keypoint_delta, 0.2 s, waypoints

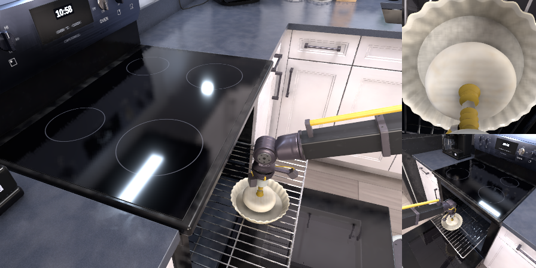R 164 744 615, 0 100 0, 11 1 -99, 0. Camera 1360, -3 62 79, 100 4 0

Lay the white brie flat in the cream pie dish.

R501514500500500500501500500
